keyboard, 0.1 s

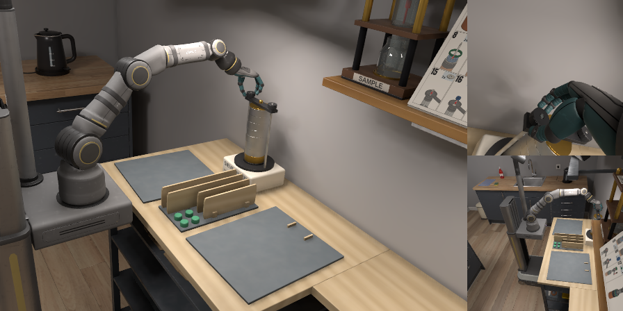R 102 492 1537, 21 96 17, 96 -23 13, 31, tips 12 15 105, 20 59 106, 4 60 105. Base. Camera 1663, 4 44 90, 100 -8 0

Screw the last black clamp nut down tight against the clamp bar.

> w1 k3 q11 l2 z7 thumb 1 1 0 middle 1 1 0
